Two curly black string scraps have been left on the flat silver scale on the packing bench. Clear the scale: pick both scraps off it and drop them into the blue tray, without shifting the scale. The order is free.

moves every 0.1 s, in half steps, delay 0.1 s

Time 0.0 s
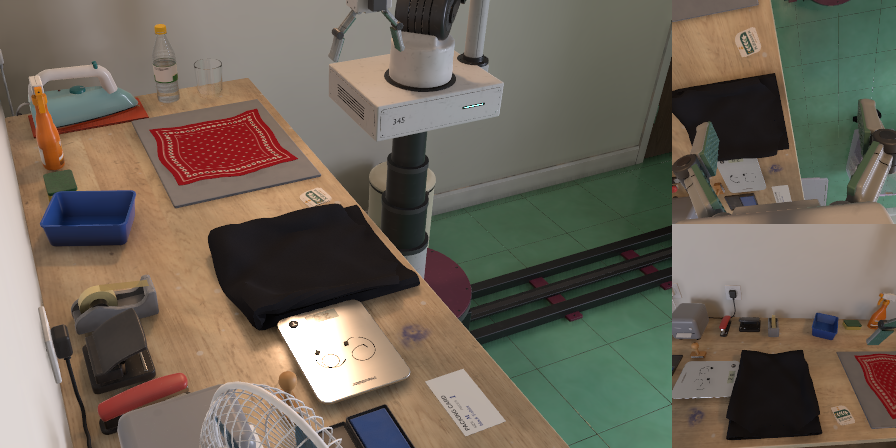C535 R518650617500600500591500542126e561552731

hold
R500500487497510499500
R496502466495526498500
R493506438490548498500
R492510414487570496500
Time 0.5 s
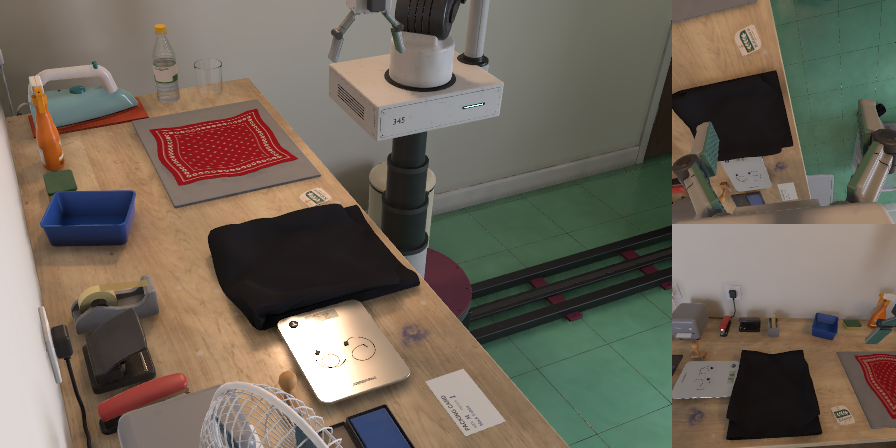C535 R517650611500600497596500528126e560552729

R488518391480590492500
R488526373476604488500
R486536361474614484500
R486544356473620478500
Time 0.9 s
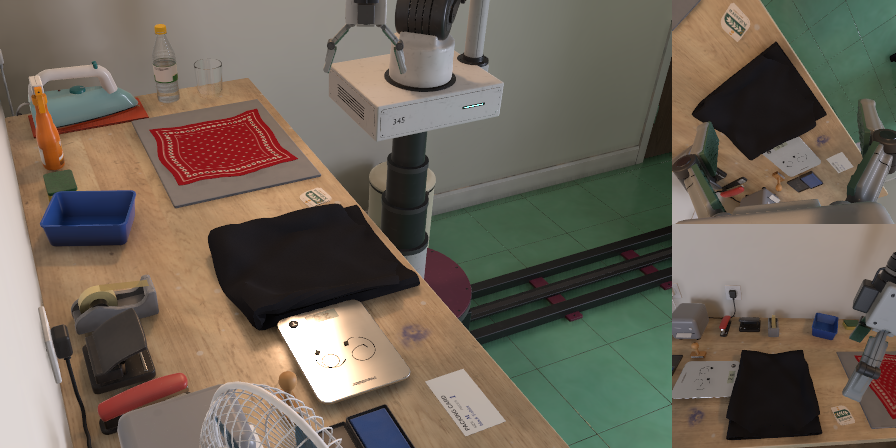C535 R516653595501599487598496482126e556553717

R484550357473622474500
R485554359473622469500
R484556362473622465500
R487560362472620458500
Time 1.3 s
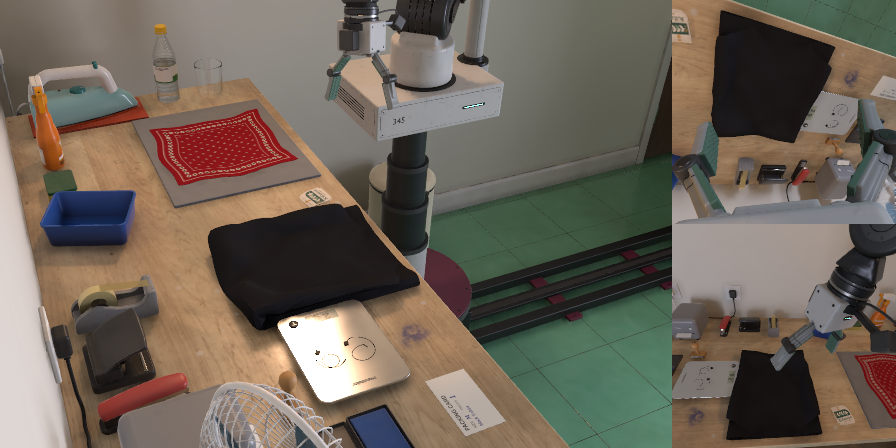C535 R514662571502596470559475423126e551556702

R486562365472618454500
R487566367471616449500
R486568370474614446500
R487570371474612441500
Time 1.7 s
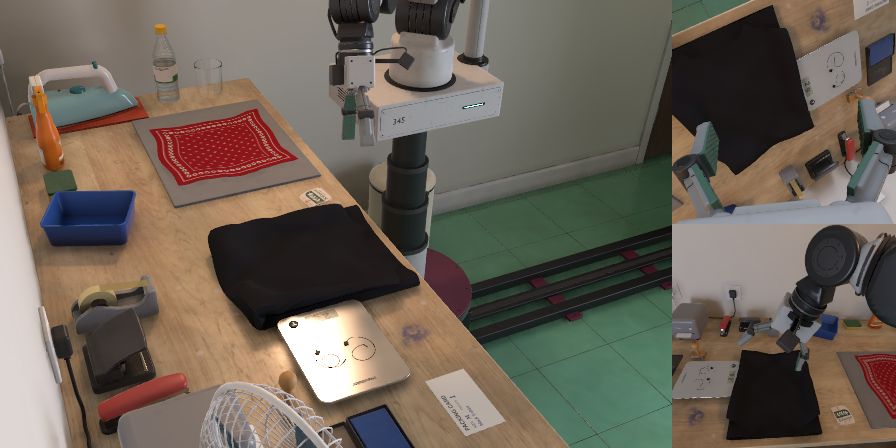C535 R512673550504589455496456410126e546561687

R488570373476610436500
R486572374477608433500
R487574376477604429500
R486576377477602426500
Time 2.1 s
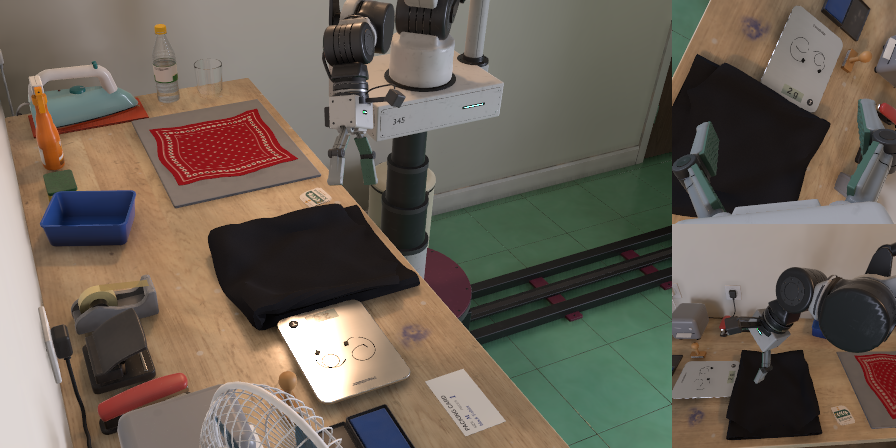C535 R510682533505583444441457432126e541569671

R487578380477600422500
R487578380480598418500
R488576389483582428500
R488572398487560444500
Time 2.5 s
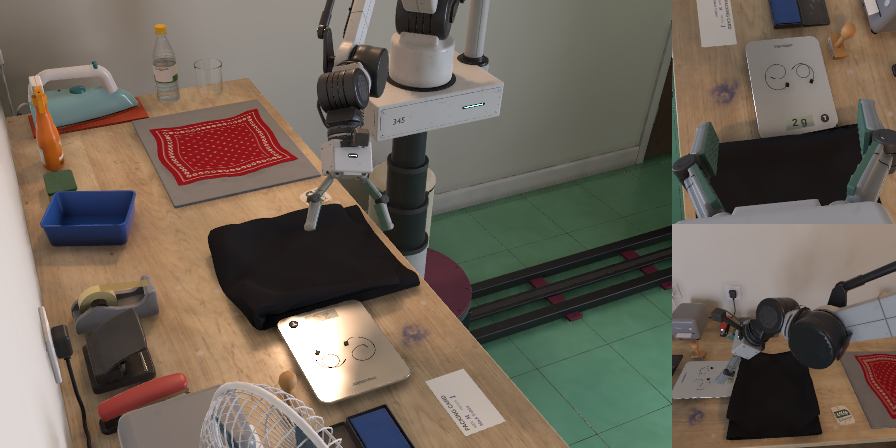C535 R508695513506573432402490481126e537581656

R490564415491536466500
R493554429
R495538451
R499522471
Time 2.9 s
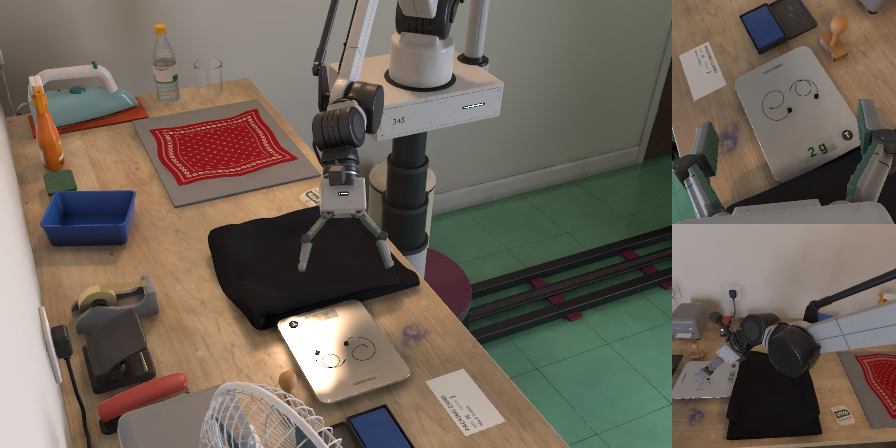C535 R507703502506571430400500492126e534592646

hold
hold
hold
hold
R501516484500494500460
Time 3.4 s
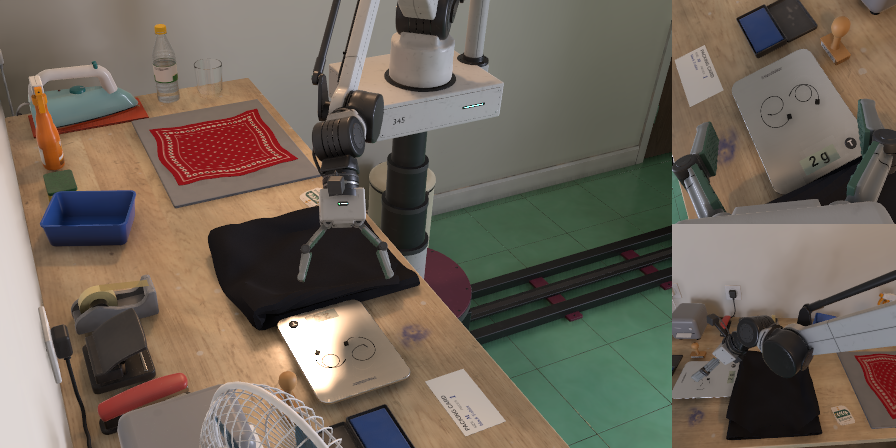C535 R507704502506571430400500492126e534593644

R501534468500490500460
R503558453500484500460
R504574451500482500460
R505576461500484500460
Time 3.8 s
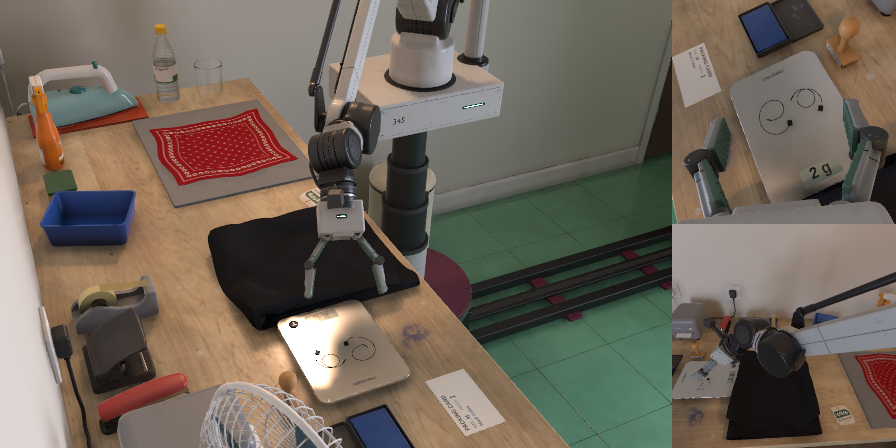C535 R508713495511571430401500484087e532601639

R504568473500488500460
R502548486500492500460
R502526495500496500460
R499510498500498500469
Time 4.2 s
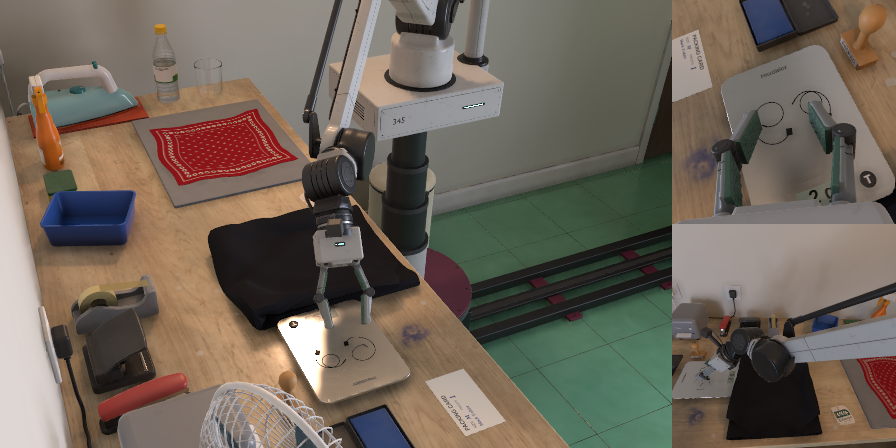C535 R508720493514571431402500480029e531609635

hold
hold
R500500500
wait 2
R500512500
R501526497
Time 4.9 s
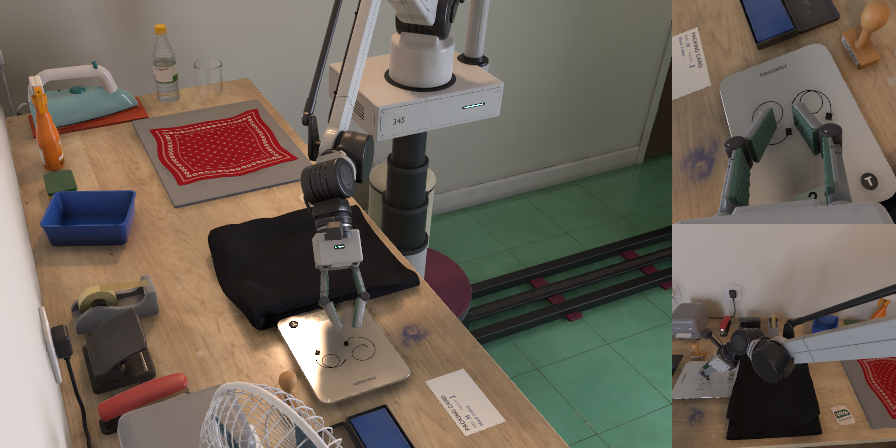C535 R508720493514571431402500480020e530609634

R501538497
R501540497
R502538499
R500534500
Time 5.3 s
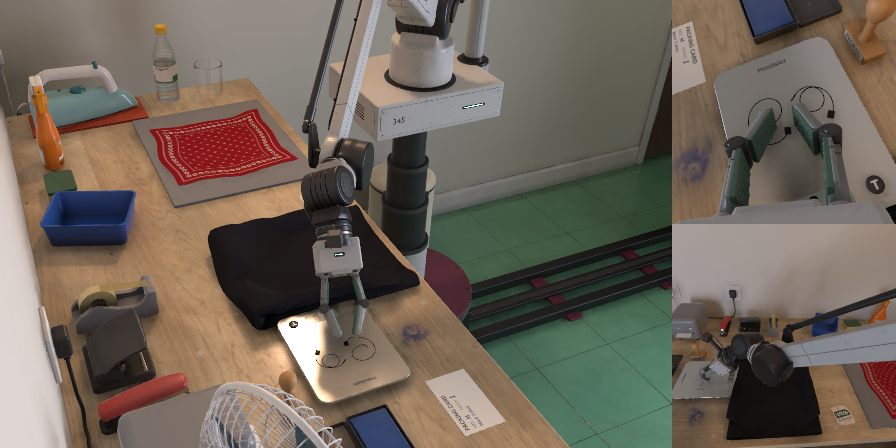C535 R508726492514571431402500480020e530613632

R500528500
R500520500
hold
hold
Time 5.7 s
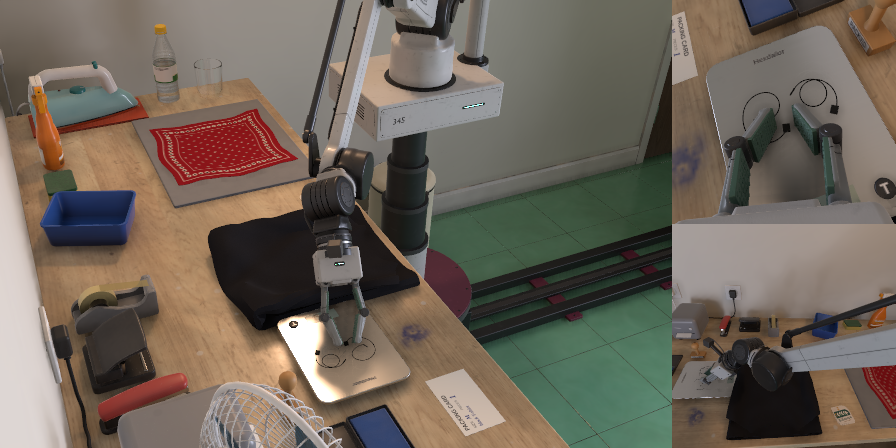C535 R508729492514571431402500480020e530615631

hold
R500506500500500500490
R500506500500500500490
R500506500500500500490
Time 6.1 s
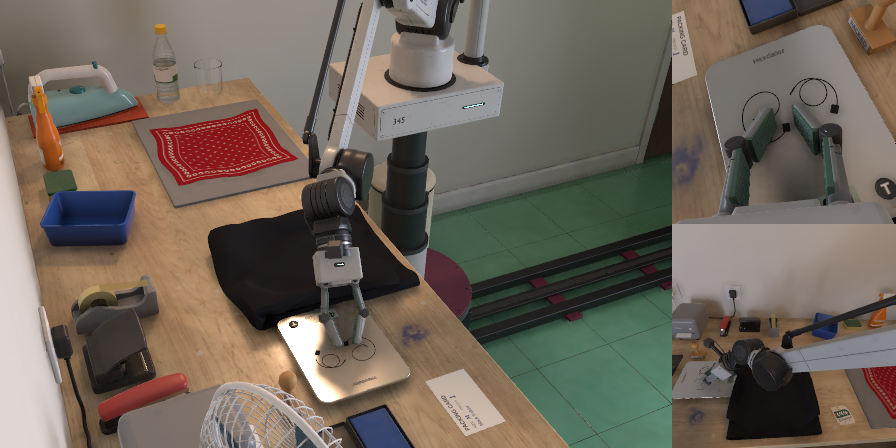C535 R508729492514570430402500480019e530615631

R499506498500500500493
R499504498
R499494498
R497480499502500499497
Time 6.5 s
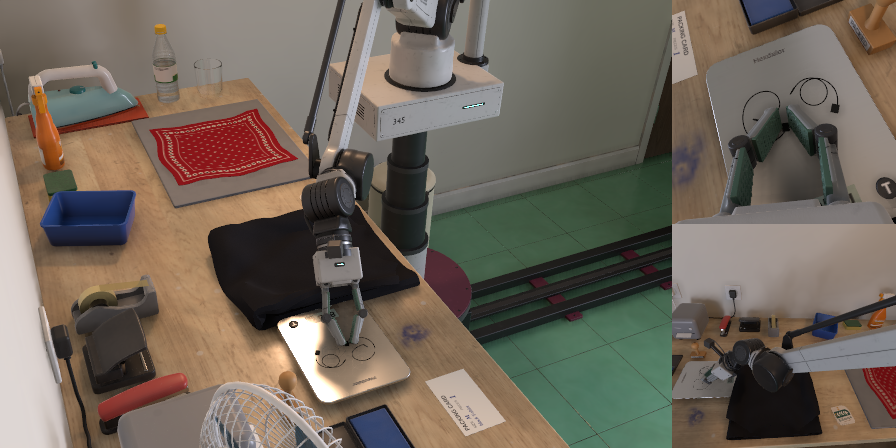C535 R508729492514570430402500480008e530615631

R491460505
R482440514
R482448514
R488466511
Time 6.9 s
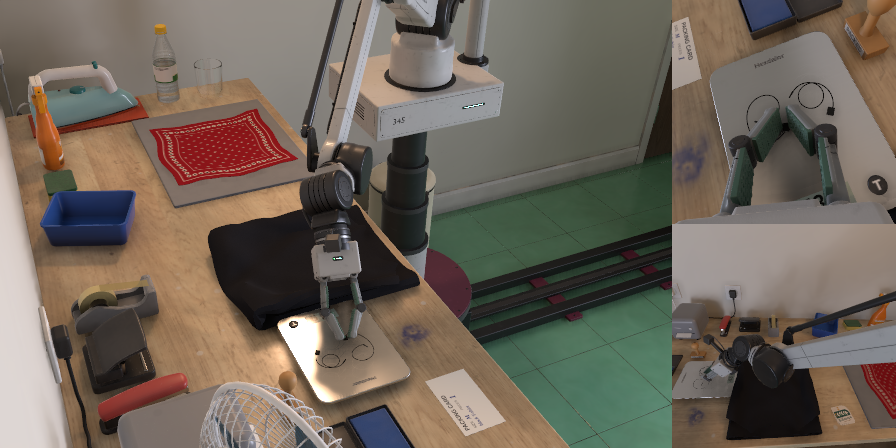C535 R506722494514571431402500480008e529610634

hold
R498494501
hold
hold
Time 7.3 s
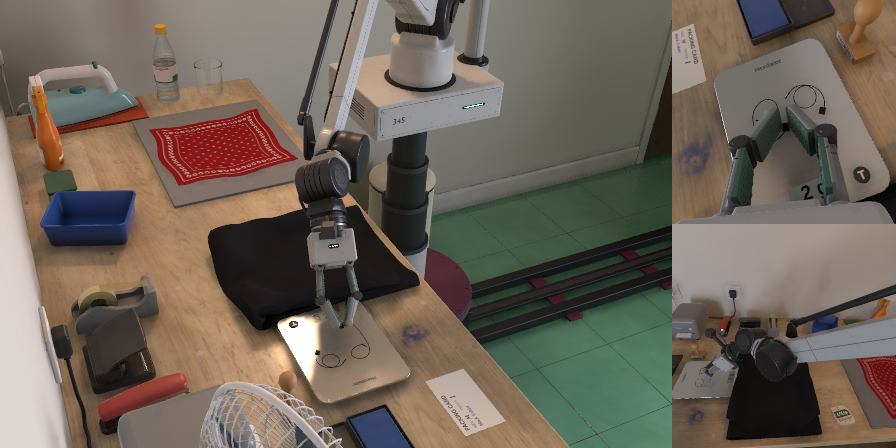C535 R506720494514571431402500480008e529609635

R496476502
R495450503
R492416506
R490394507500502500500
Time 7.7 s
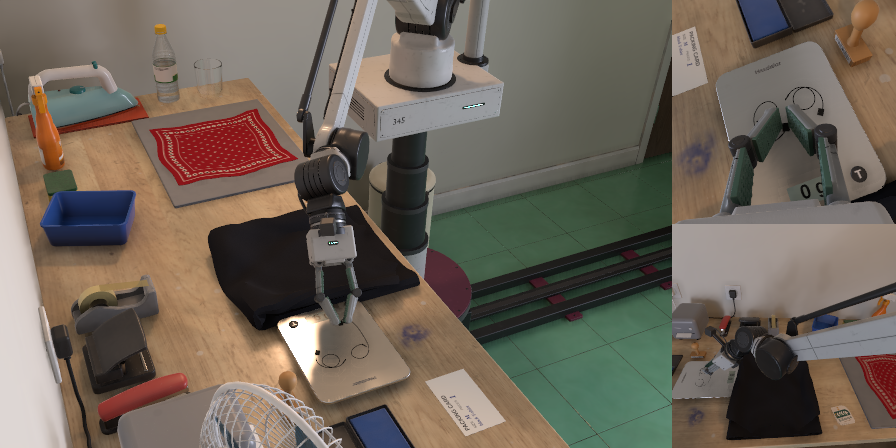C535 R505715494514571431402500480008e529605637

R486376512
R477366516498504501500
R463366528498506501500
R448372538498508501500
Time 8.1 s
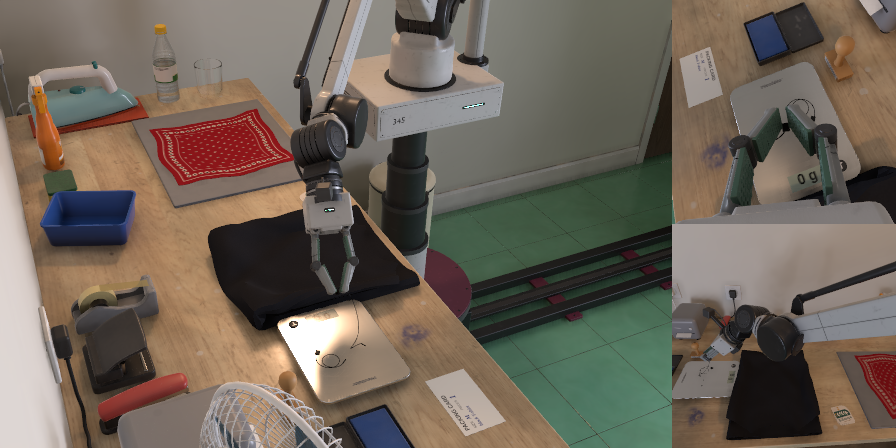C535 R502695497513571431402500482008e531594645

R428388553500510500500
R412406566500512500500
R399430575500514500500
R389448582498516501500
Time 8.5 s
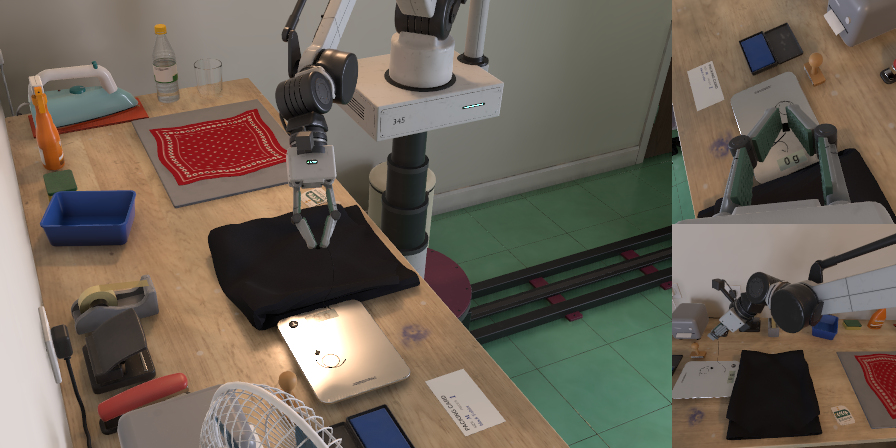C535 R490679506509571430401500488008e529585655

R384468585498518501500
R382480589500518500500
R380490590500518500500
R380496590500520500500
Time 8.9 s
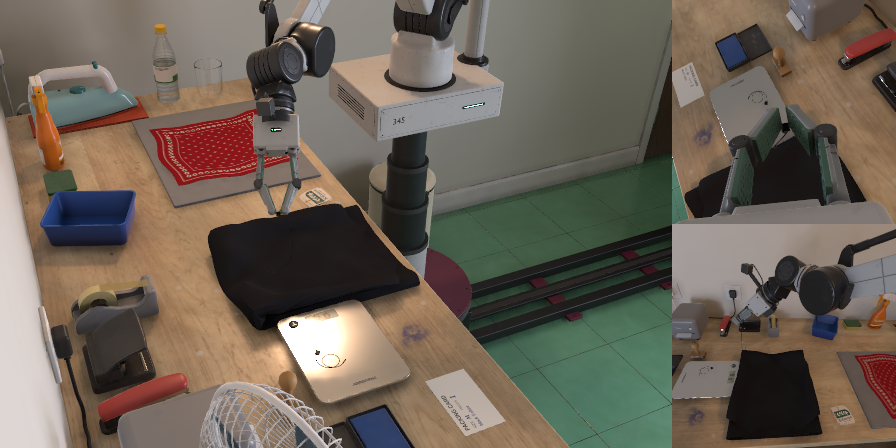C535 R472675519502571429400500497008e525579663

R380500590500520500500
R380500590500520500500
R380500590500520500500
R378500590500520500500
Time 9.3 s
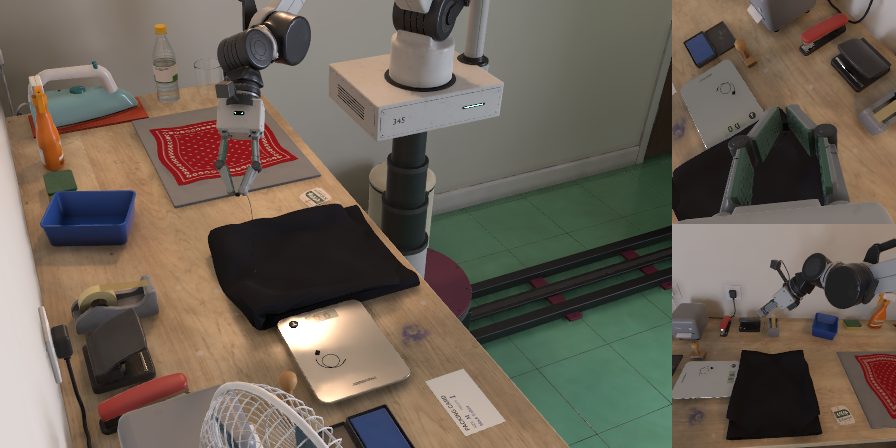C535 R453675532495570429400500507008e520577670

R378500590500520500500
R378500590503520501500
R378500590503520501500
R380500590503520501500
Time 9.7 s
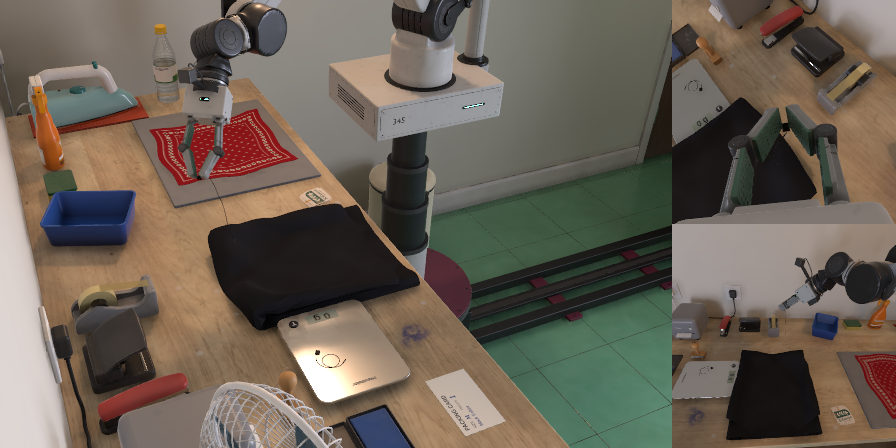C535 R437675544489570430401500516008e515576675

R380500590500520500500
R378500590500520500500
R378500590500520500500
R378500590500520500500
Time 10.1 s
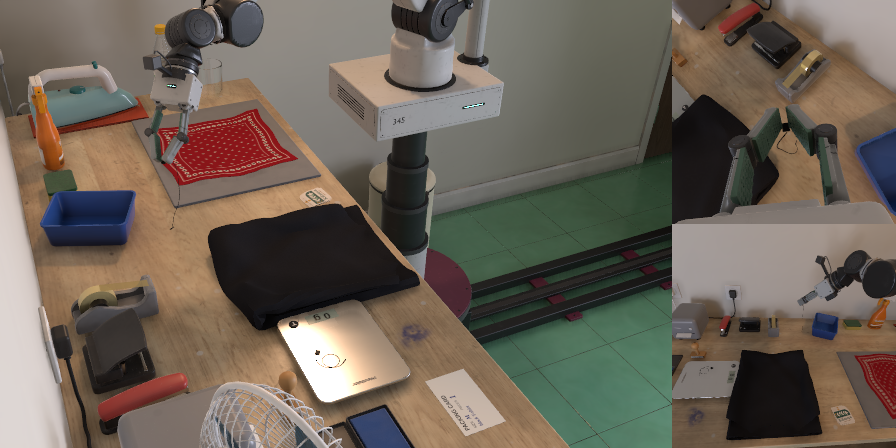C535 R418675558482571432404500526008e509576680

R380500590500520500500
R380500590500520500500
R385500587501520502500
R393502580501518502500
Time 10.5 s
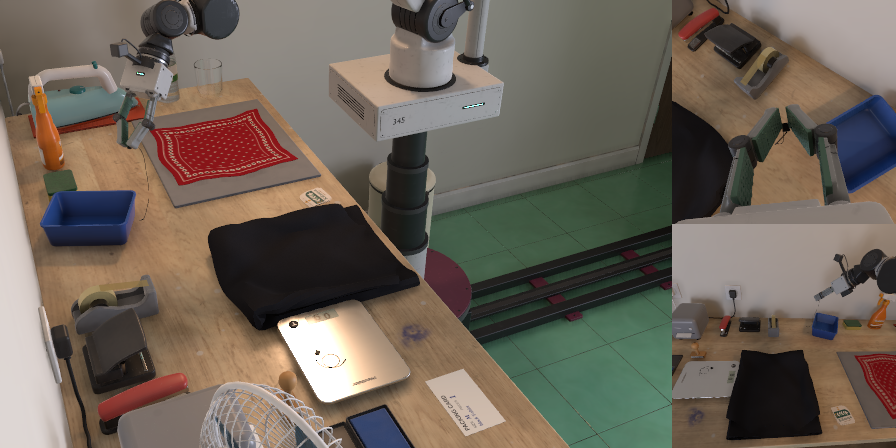C535 R399675572475571434407501536008e503578684

R408500570501516502500
R424500558500512500500
R442500544500510500500
R458500531
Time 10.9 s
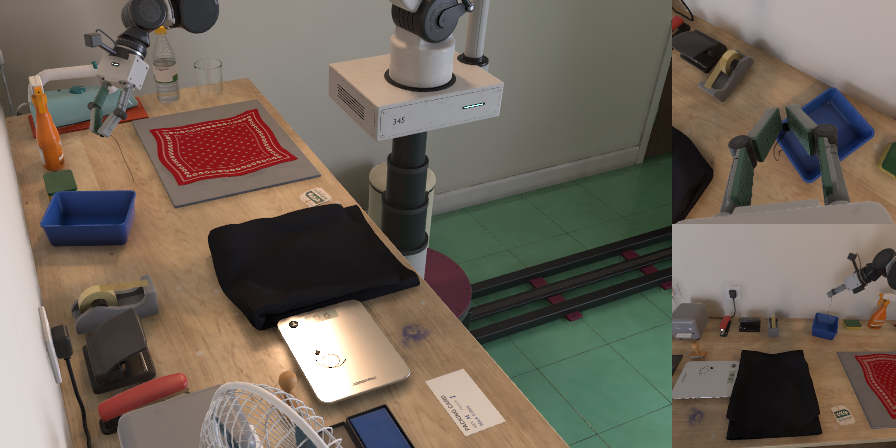C535 R384675583469571436410500544008e499580686

R474500520
hold
hold
hold
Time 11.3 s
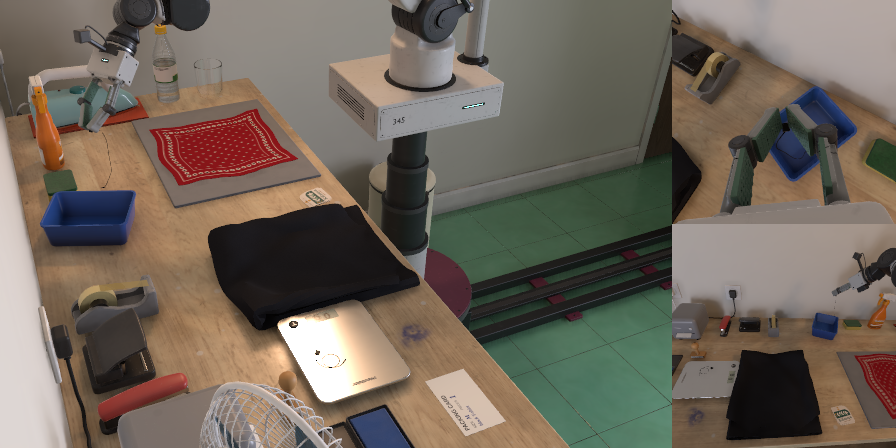C535 R381675586468571437411500545008e497580687

hold
hold
R487502493
R472506485
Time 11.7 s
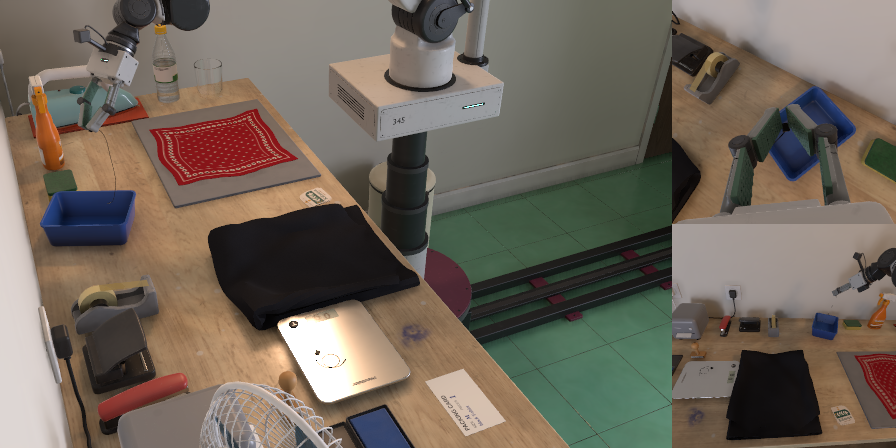C535 R381675586468571437411500545008e497581687

R459524478
R454544477
R461570482
R470592486
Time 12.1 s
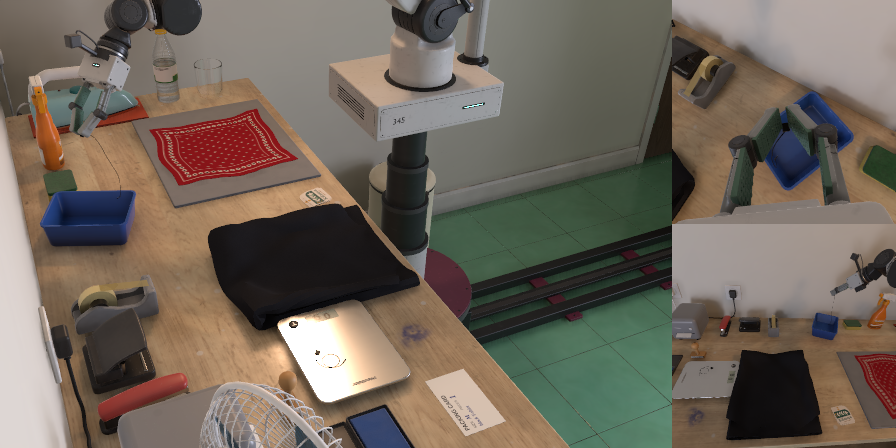C535 R375679583468571437411500545008e492587684

R482606491
R488614495
R495616498
R497616499
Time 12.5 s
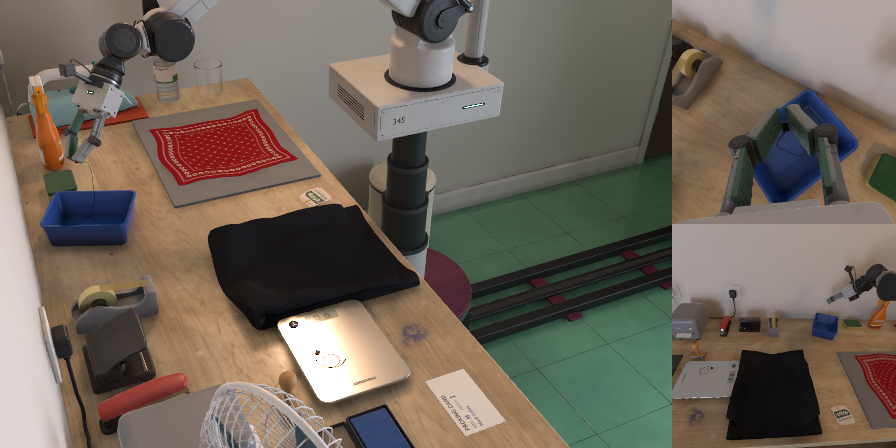C535 R372697581468570437411500545008e485595680

R500614500
R500610500
R500598500
R500584500
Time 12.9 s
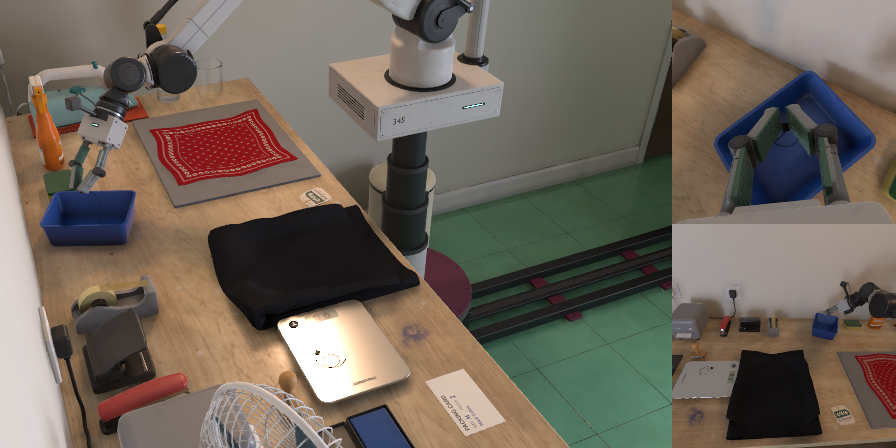C535 R372712581468570437411500545008e480604676

R500566500
R500550500502500499512
R500532500
hold
